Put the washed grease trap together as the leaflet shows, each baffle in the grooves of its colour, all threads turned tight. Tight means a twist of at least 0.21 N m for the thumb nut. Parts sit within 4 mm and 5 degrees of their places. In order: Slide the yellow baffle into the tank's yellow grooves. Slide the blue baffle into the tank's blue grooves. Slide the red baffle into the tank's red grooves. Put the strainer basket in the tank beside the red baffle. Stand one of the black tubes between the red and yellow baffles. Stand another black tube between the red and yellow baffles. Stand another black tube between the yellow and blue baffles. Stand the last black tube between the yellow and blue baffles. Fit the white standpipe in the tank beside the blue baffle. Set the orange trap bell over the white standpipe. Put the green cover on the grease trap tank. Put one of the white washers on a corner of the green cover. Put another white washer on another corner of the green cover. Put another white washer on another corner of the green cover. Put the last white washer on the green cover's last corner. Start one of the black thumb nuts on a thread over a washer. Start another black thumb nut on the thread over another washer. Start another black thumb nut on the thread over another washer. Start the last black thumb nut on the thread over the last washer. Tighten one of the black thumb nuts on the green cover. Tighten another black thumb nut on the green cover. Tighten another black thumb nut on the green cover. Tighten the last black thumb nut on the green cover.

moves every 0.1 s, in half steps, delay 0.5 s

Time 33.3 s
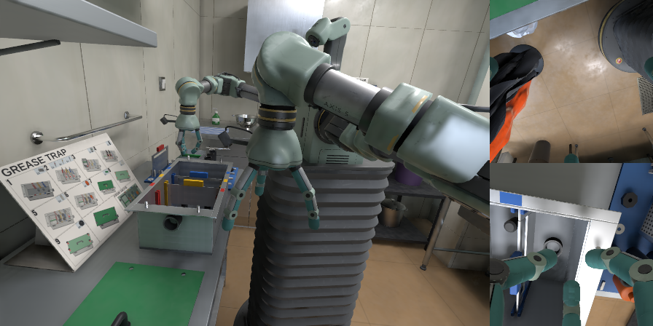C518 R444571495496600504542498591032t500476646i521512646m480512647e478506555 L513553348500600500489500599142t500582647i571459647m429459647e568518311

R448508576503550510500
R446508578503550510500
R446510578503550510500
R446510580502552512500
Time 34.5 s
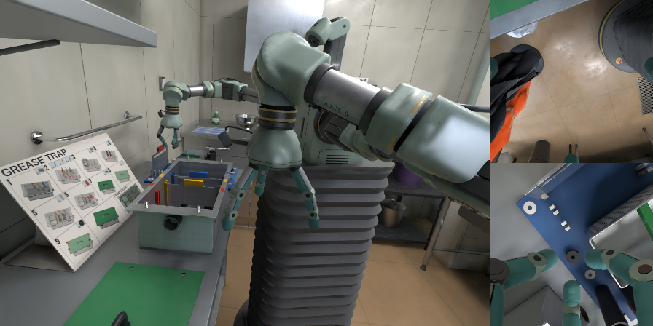C518 R418576531490598514595505532032t500476646i521512646m480512647e482512563 L513553348500600500489500599142t500582647i571459647m429459647e568518311

R465512556501518506500
R480506532
hold
hold
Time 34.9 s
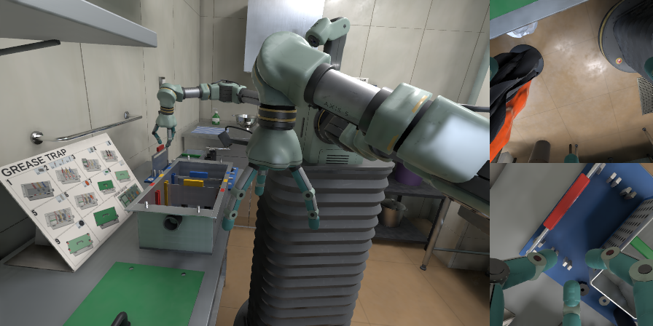C518 R407578546487598517599512506032t500476646i521512646m480512647e480515561 L513553348500600500489500599142t500582647i571459647m429459647e568518311

R502498502
hold
hold
hold
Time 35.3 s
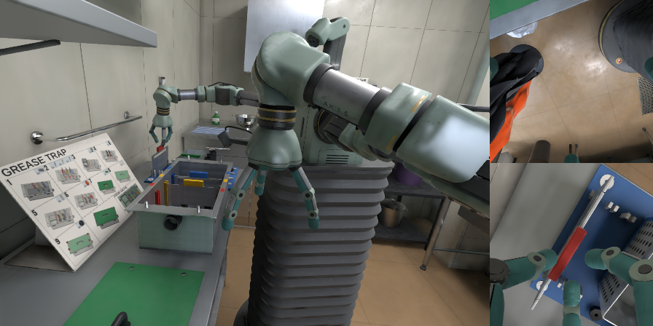C518 R400580556486597519599515494032t500476646i521512646m480512647e478518557 L513553348500600500489500599142t500582647i571459647m429459647e568518311

hold
hold
R502496498
hold
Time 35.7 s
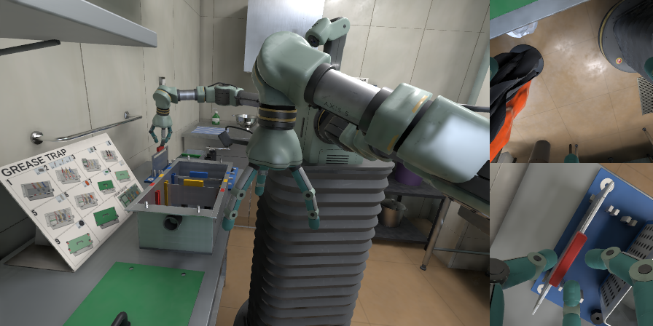C518 R399580556486597519599516494032t500476646i521512646m480512647e477518557 L513553348500600500489500599142t500582647i571459647m429459647e568518311

hold
hold
hold
R504508500498502500500
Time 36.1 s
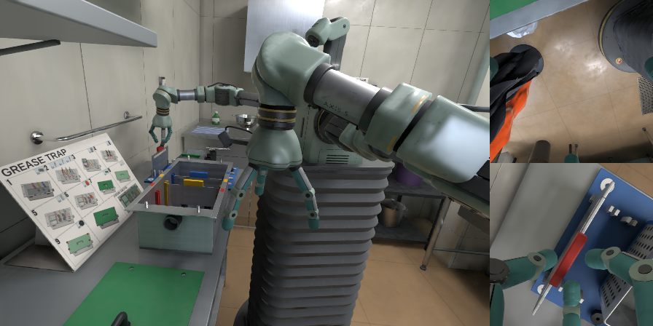C518 R399581556486597519599516494032t500476646i521512646m480512647e477518557 L513553348500600500489500599142t500582647i571459647m429459647e568518311

R506520499
R506530499498502498500
R504534500
R502530500
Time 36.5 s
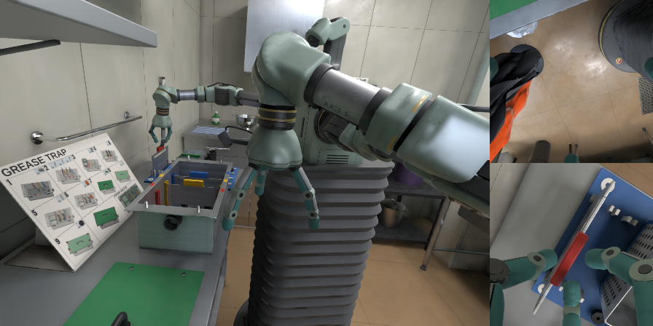C518 R399580556486597519599516494032t500476646i521512646m480512647e477518557 L513553348500600500489500599142t500582647i571459647m429459647e568518311

R504524500
R504514500
R504506500
hold
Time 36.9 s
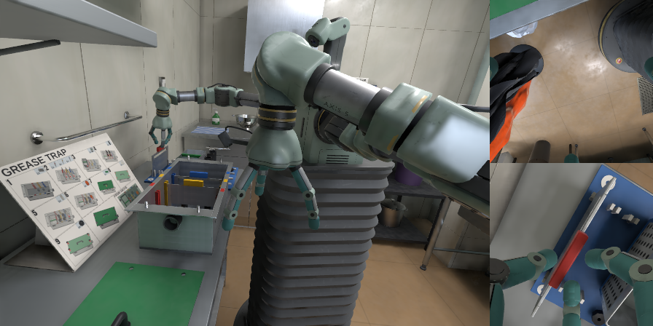C518 R399583556486597519599515493032t500476646i521512646m480512647e477519556 L513553348500600500489500599142t500582647i571459647m429459647e568518311

hold
hold
Rt500504501i496498501m505497500
R502500500
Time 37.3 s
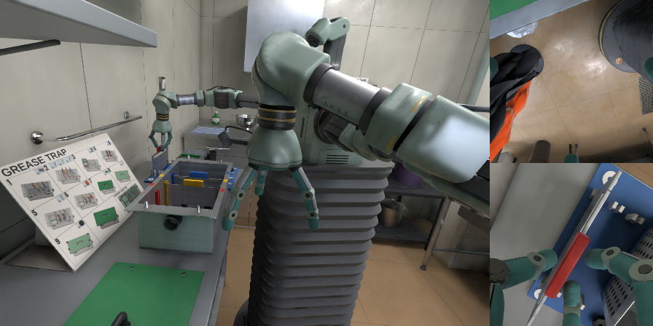C518 R399587556487597519599515493032t500476646i521512646m480512647e477522556 L513553348500600500489500599142t500582647i571459647m429459647e568518311

Rt500504500i496497500m505497500
Rt500506500i495497500m505497500
Rt500506500i495497500m505497500
Rt500505500i495497500m505497500
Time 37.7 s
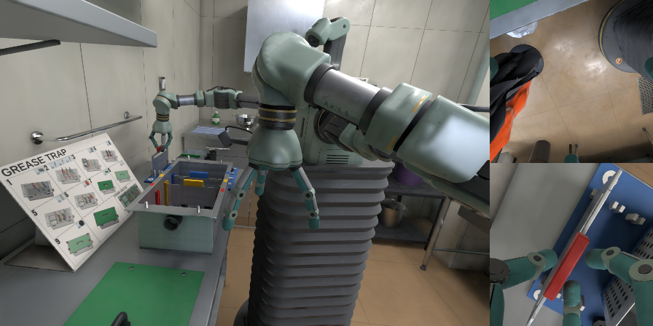C518 R399588556487597519599515493032t500476646i521512646m480512647e477522556 L513553348500600500489500599142t500582647i571459647m429459647e568518311

Rt500500499m505496499
Ri500499499m506495499
Rt500500499m506495499
Rm505496499
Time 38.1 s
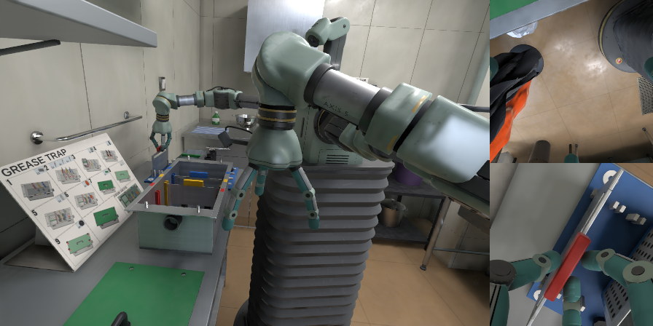C518 R399588556487597519599515493021t500481647i516509647m485509647e477522556 L513553348500600500489500599142t500582647i571459647m429459647e568518311

Ri499500500
Rt500514494i484491491m516489489
Rt500526486i471483478m529482475
Rt500533478i466480467m534478462
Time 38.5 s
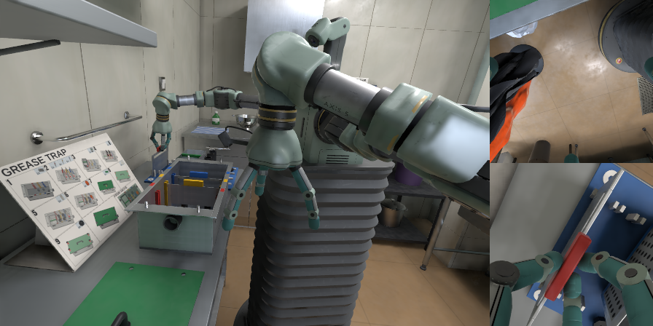C518 R399588556487597519599515493015t500481647i513508647m490507647e477522556 L513553348500600500489500599142t500582647i571459647m429459647e568518311

hold
R504492500t500532478i468480469m533478464
R504476500
R502456500t500531479
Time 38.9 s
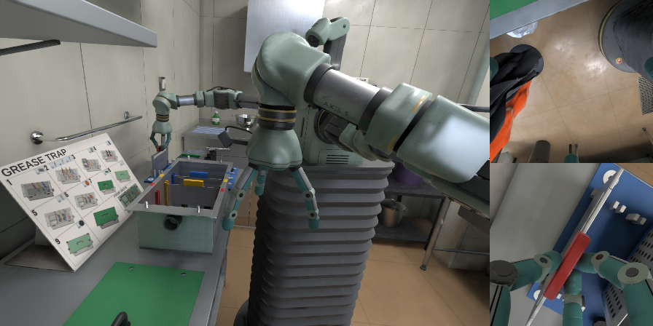C518 R399588556487597519599515493009t500481647i510506645m495506647e477522556 L513553348500600500489500599142t500582647i571459647m429459647e568518311

R502432500
R504414497500498502500
R510404481500492500500
R519398464502488500500
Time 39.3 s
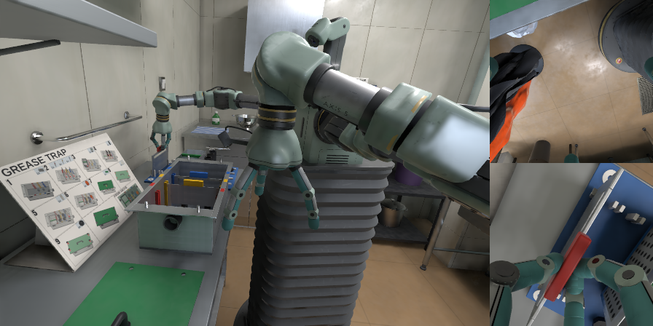C518 R399588556487597519599514492005t500484646i507506644m497506645e477522556 L513553348500600500489500599142t500582647i571459647m429459647e568518311

R530396437500480498500
R539396416500474498500
R549400397500468496500
R557408384501464494500
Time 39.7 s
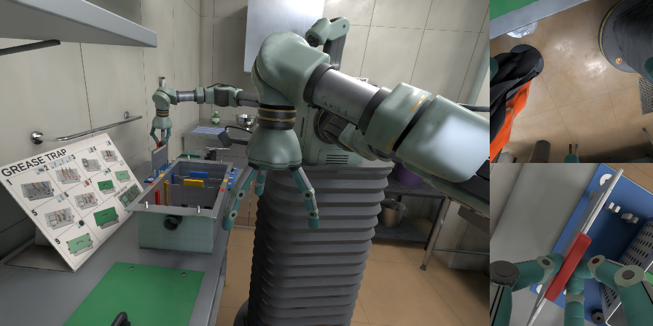C518 R399581556487597519599514492005t500484646i507506644m497506645e477518556 L513553348500600500489500599142t500582647i571459647m429459647e568518311

R562418377501460494500
R566430371501456494500
R571442370501452494500
R575454368501450494500
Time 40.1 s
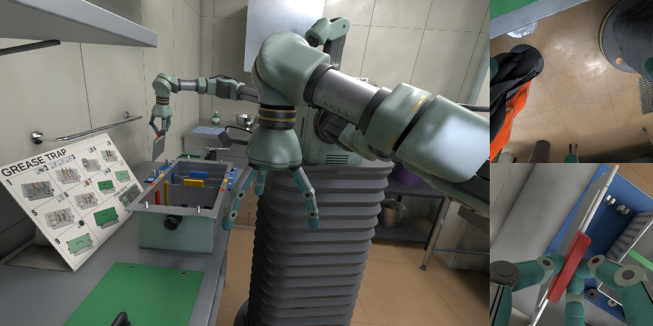C518 R402566548486597518599514501005t500484645i507506644m497506645e479509557 L513553348500600500489500599142t500582647i571459647m429459647e568518311

R579464367501450494500
R581474365501448494500e487484462
R581482365500448496500
R583488365500448496500
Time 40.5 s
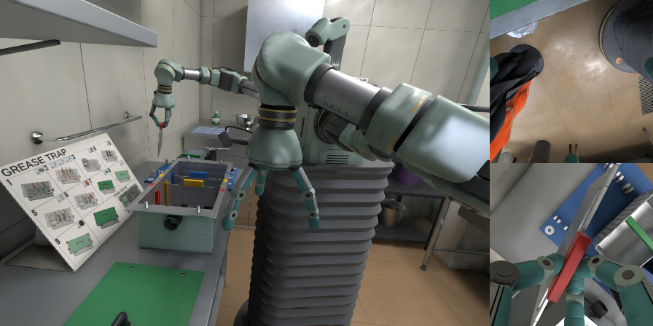C518 R410553530485598515597511521005t500484645i507506644m497506645e480499556 L513553348500600500489500599142t500582647i571459647m429459647e568518311

R583490365500448496500
R581492365502448496500
R579490365502448496500
R577492364502450498500
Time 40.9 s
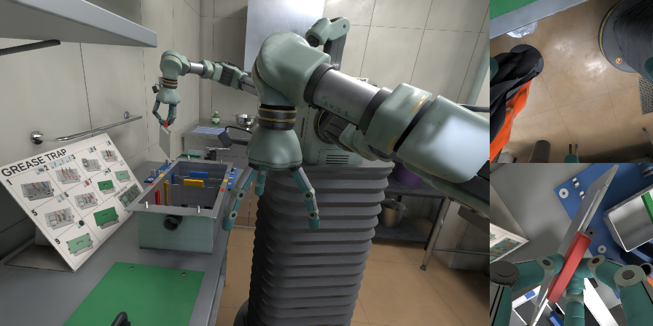C518 R421547509484598512589509546005t500484645i507506644m497506645e480494552 L513553348500600500489500599142t500582647i571459647m429459647e568518311

R575490362500452498500
R575492362500454498500
R574496360500458498500
R573502362500462500500
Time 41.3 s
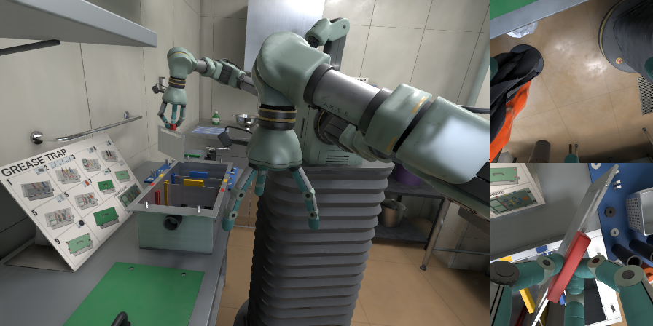C518 R433546488483598509573506568005t500484645i507506644m497506645e477492544 L513553347500600500489500599142t500582647i571459647m429459647e568518311

R571508366500466500500
R566514375500470500500
R555516398500478500500
R542516425500486500500
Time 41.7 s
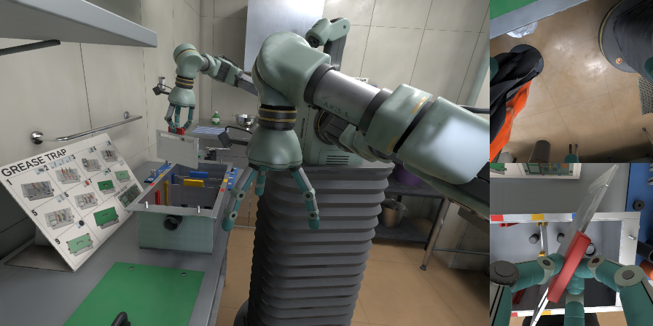C518 R444545466483598506553505585005t500484645i507506644m497506645e473490531 L513553347500600500489500599142t500582647i571459647m429459647e568518311

R528510455500492500500
hold
hold
R504498500
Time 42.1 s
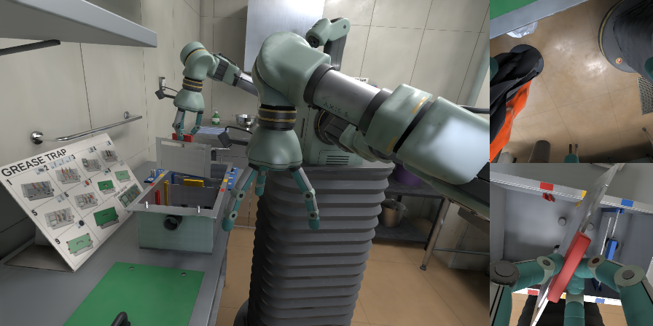C518 R454546445482598503536504593005t500484645i507506644m497506645e471489514 L513553347500600500489500599142t500582647i571459647m429459647e568518311

hold
hold
hold
hold
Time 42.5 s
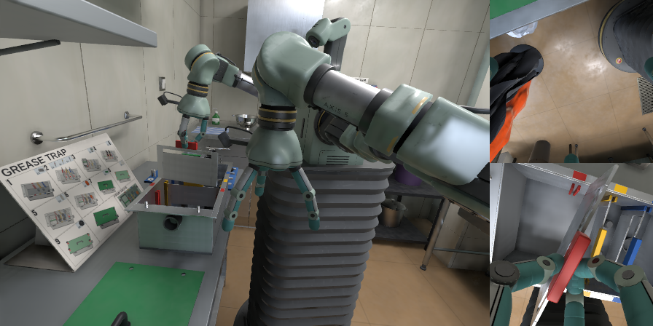C518 R459549435482598502530503595005t500484645i507506644m497506645e471490504 L513553347500600500489500599142t500582647i571459647m429459647e568518311

R501496504
R501496506
hold
hold
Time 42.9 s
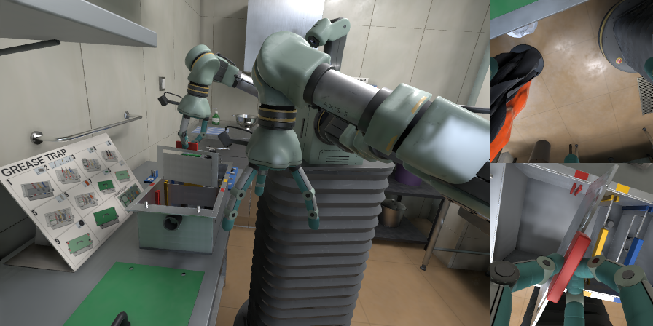C518 R459549435482598502530503595005t500484645i507506644m497506645e471490504 L513553347500600500489500599142t500582647i571459647m429459647e568518311

hold
R504496502
hold
hold
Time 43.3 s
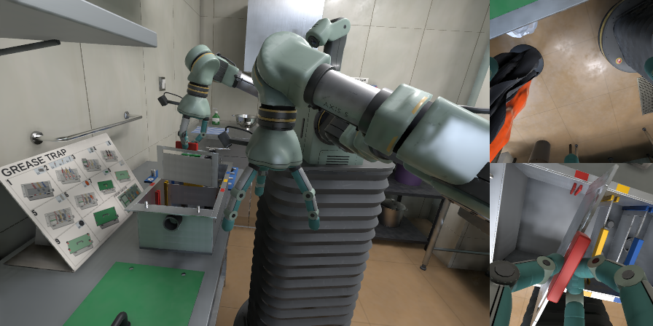C518 R459549435482598502530503595005t500484645i507506644m497506645e471490504 L513553347500600500489500599142t500582647i571459647m429459647e568518311

R504506500500506500500
R504518499502510500500
R504528499504502500500
R504530500502490500500
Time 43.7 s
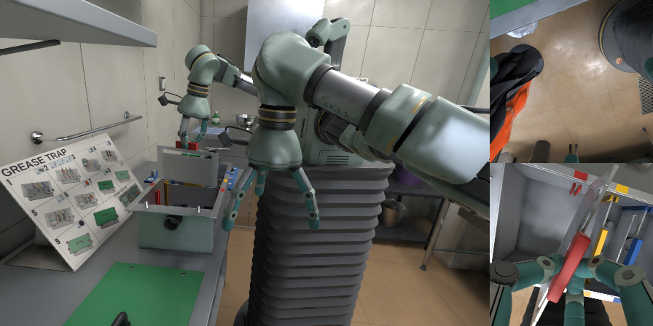C518 R459549435482598502530503595005t500484645i507506644m497506645e471490504 L513553347500600500489500599142t500582647i571459647m429459647e568518311

R502524502500472500500
R501520504500462500500e491524511
R501518504500464500500
R501520504500472500500
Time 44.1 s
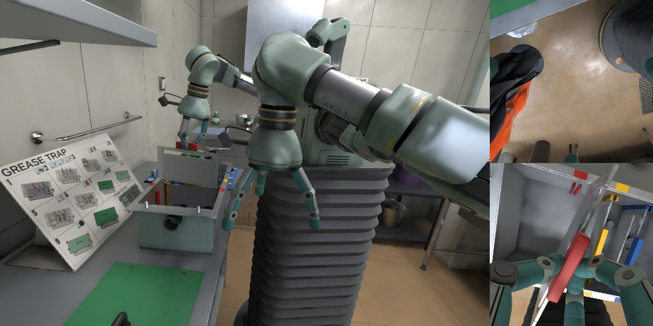C518 R459550435482598503532503595005t500484645i507506644m497506645e471491504 L513553347500600500489500599142t500582647i571459647m429459647e568518311

R502522502
R502528502
R502542502
R502562502
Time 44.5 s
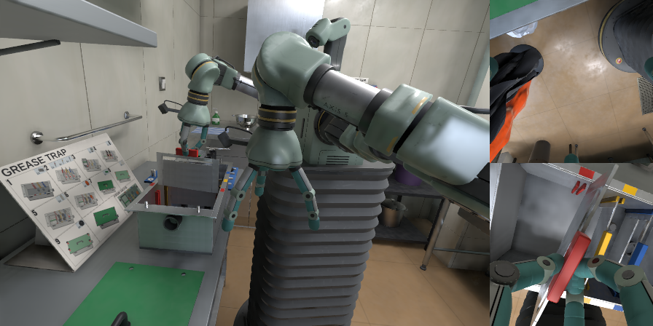C518 R459555434482598502522502597005t500484645i507506644m497506645e470493504 L513553347500600500489500599142t500582647i571459647m429459647e568518311

R502586502
R504604502
R504612502
R504610502
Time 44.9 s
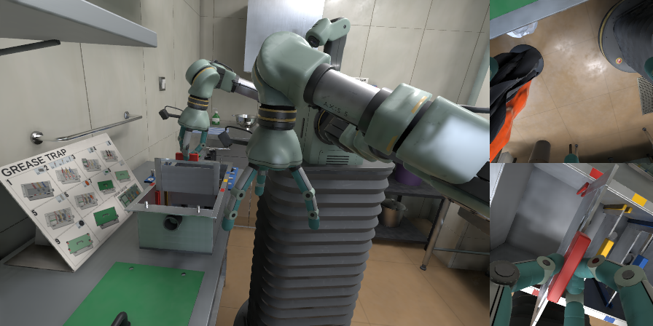C518 R459558434482598500511502599005t500484645i507506644m497506645e468497505 L513553347500600500489500599142t500582647i571459647m429459647e568518311

R504592502
R504568502t500530480
R504540502
hold
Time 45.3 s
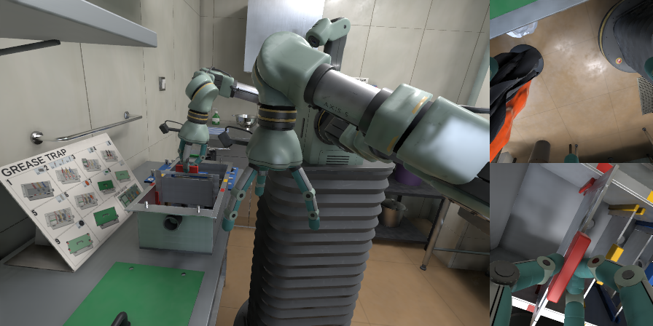C518 R459570434482598500510502599005t500484645i507506644m497506645e467504504 L513553347500600500489500599142t500582647i571459647m429459647e568518311

hold
hold
hold
Rt500524486i475484479m526481475
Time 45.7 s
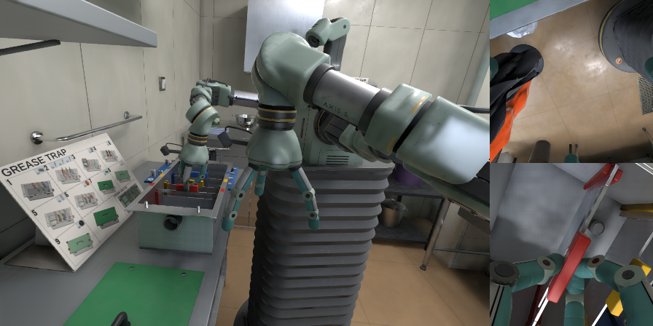C518 R459586435482598500510501599005t500484645i507506644m497506645e465515503 L513553347500600500489500599142t500582647i571459647m429459647e568518311

R502492502t500508496i490494494m510493493
R502478502t500499500i501500500m499500500
R501462504t500498500i502501500m498501500
R501452510t500498500i502501500m498501500
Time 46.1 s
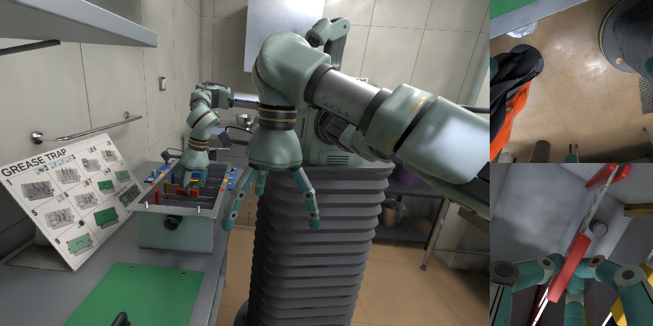C518 R459588434482598500510502599005t500484645i507506644m497506645e465516503 L513553347500600500489500599142t500582647i571459647m429459647e568518311

R499448522t500497499i503502499m498501499
R496448548t500491500i509505501m486506500
R490448579500500498500t500494501i510505502m485505501
R484450611500500496500t500497501i509504502
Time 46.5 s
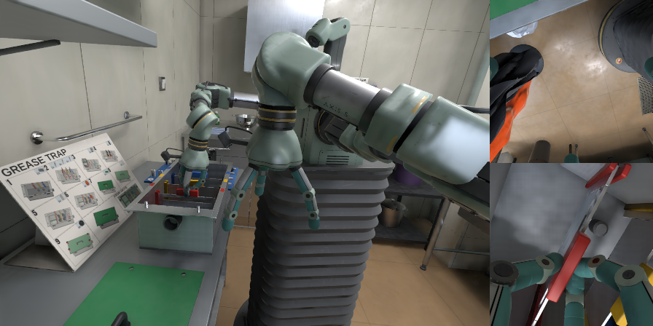C518 R459588435482598500510502599007t500483646i508506644m496507646e465516503 L513553347500600500489500599142t500582647i571459647m429459647e568518311

R479456634
R478462648499500494500i503501501e522486646
R477470654499500494500
R477478654499500492500m499500500
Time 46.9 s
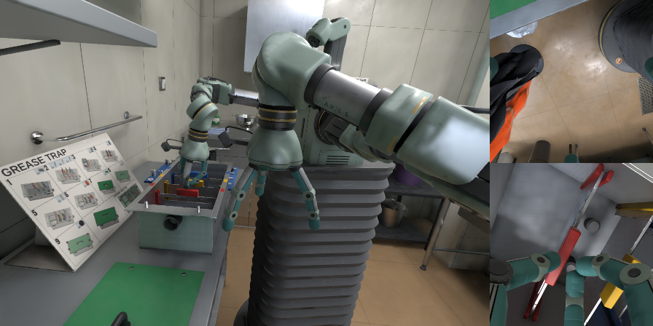C518 R459581437482598500510502599016t500478646i512509644m492509645e465511506 L513553347500600500489500599142t500582647i571459647m429459647e568518311

R477482654501500492500i501500500
R477488656501500492500
R475492656501500492500
R474498658501500492500
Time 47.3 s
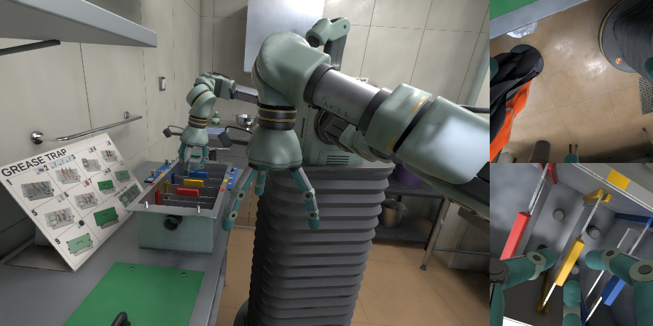C518 R456574455484599500510502599033t500475647i520513646m479513647e467506524 L513553348500600500489500599142t500582647i571459647m429459647e568518311

R474502658501500492500
R474508658501500492500
R473510656501498492500
R473516656501498492500
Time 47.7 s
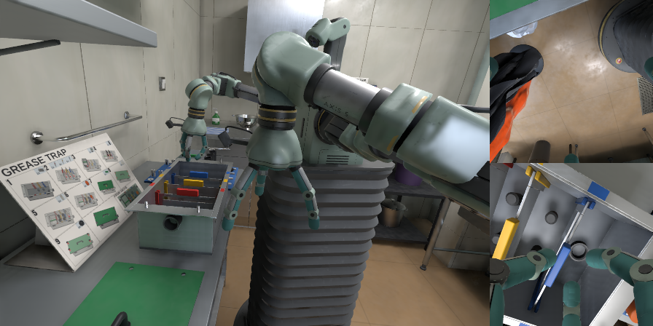C518 R452571478488599499510502599034t500475647i521513647m479513647e474506547 L513553347500600500489500599142t500582647i571459647m429459647e568518311

R473522654501500492500
R473532652501500492500
R473540650501500494500
R474548648501500494500
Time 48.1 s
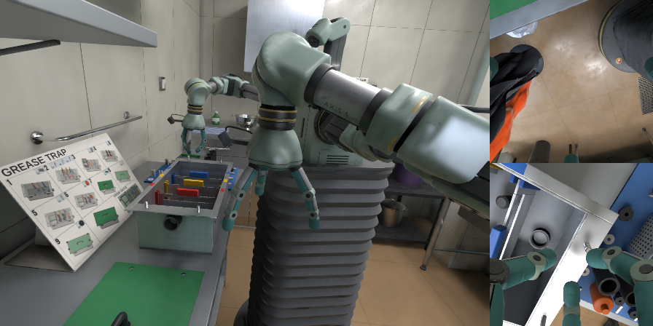C518 R448572502492600500510501599034t500475647i521513646m479513647e484507565 L513553348500600500489500599142t500582647i571459647m429459647e568518311

R474556646500500496500
R475560636500500496500
R477562622
R482554595
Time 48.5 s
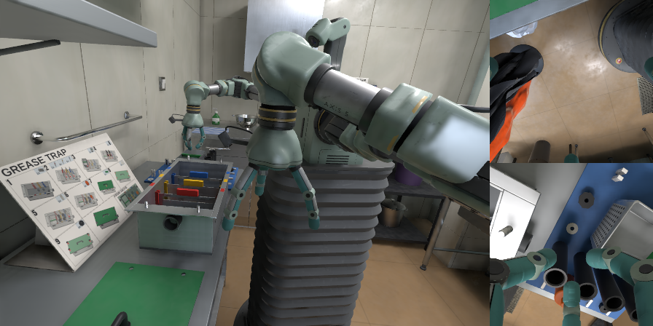C518 R444575525496600500510501600034t500475647i521513646m479513647e494509576 L513553348500600500489500599142t500582647i571459647m429459647e568518311

R488542567
R495526540
hold
hold
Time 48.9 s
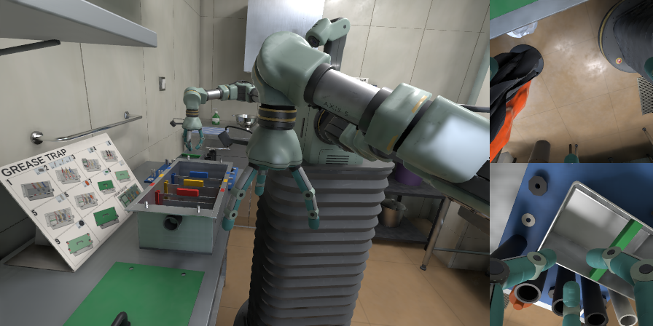C518 R440583547499600499510501600034t500475647i521513646m479513647e501514582 L513553348500600500489500599142t500582647i571459647m429459647e568518311

hold
hold
hold
hold
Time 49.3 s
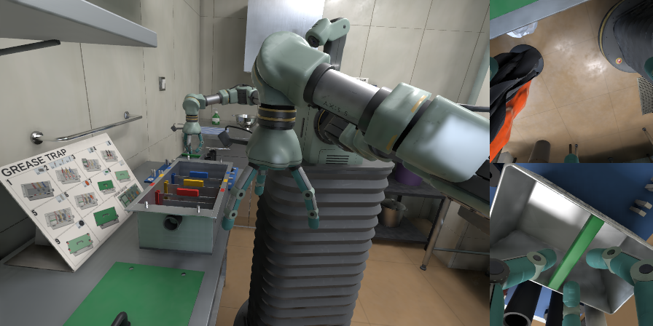C518 R437591559500600499510501600034t500475647i521513646m479513647e502518584 L513553348500600500489500599142t500582647i571459647m429459647e568518311

R502498498
R500496496
hold
hold
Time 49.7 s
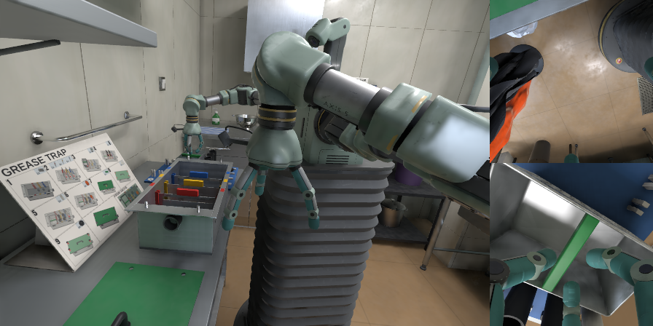C518 R437591560500600500510500600034t500475647i521513646m479513647e502518584 L513553348500600500489500599142t500582647i571459647m429459647e568518311

hold
R502498500
hold
hold
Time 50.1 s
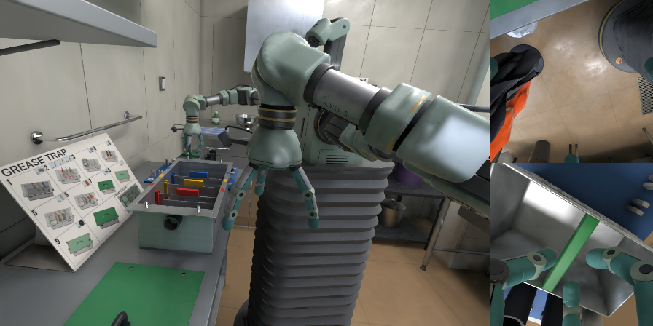C518 R437591560500600500510500600034t500475647i521513646m479513647e502518584 L513553348500600500489500599142t500582647i571459647m429459647e568518311

R504512502
R504528502
R504542502
R504548502
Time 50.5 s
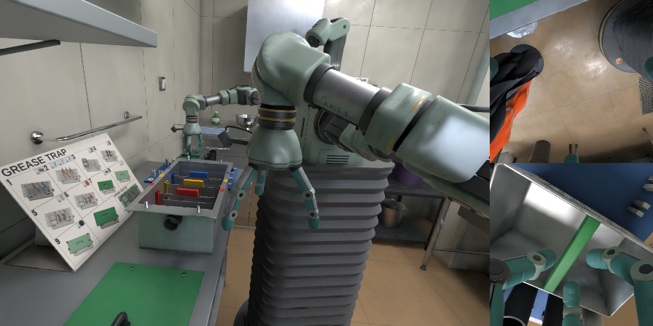C518 R437591560500600500510500600034t500475647i521513646m479513647e502518584 L513553348500600500489500599142t500582647i571459647m429459647e568518311

R502544500
R502534500
R502520500
hold
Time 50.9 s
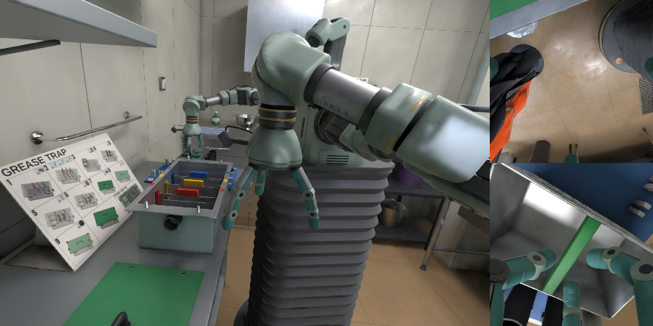C518 R437593560500600500510500600034t500475647i521513646m479513647e502519584 L513553348500600500489500599142t500582647i571459647m429459647e568518311

hold
hold
hold
R502500500t500505500i496497500m505497500
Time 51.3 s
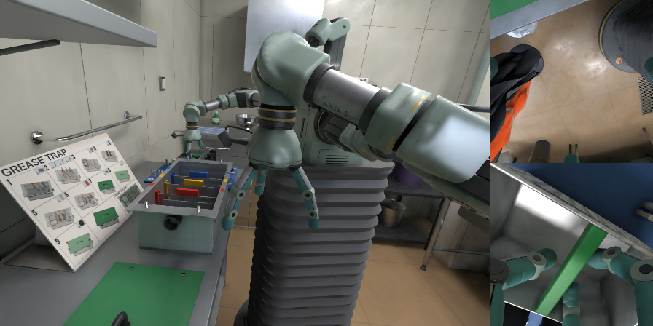C518 R437600560500600500510500600034t500475647i521513646m479513647e501522583 L513553348500600500489500599142t500582647i571459647m429459647e568518311

hold
Rt500505500m505497500
Rt500505500i496498500m505497500
Rt500505500i496498500m505497500
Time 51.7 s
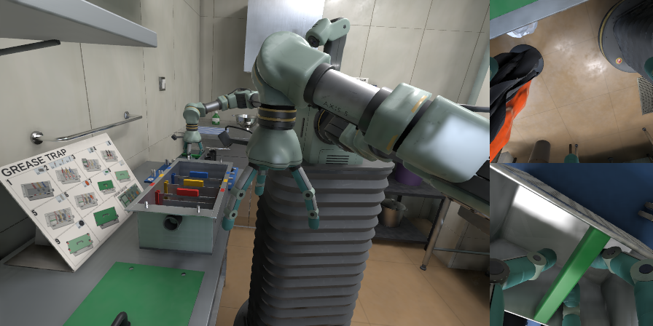C518 R437601560500600500510500600034t500475647i521513646m479513647e501522583 L513553348500600500489500599142t500582647i571459647m429459647e568518311

R504496499t500505500i496498500m505497500
R504480499t500505500i496498500m505497500
R502458498t500505500i496498500m505497500
R501424492500504500500t500505500i496497500m505497499
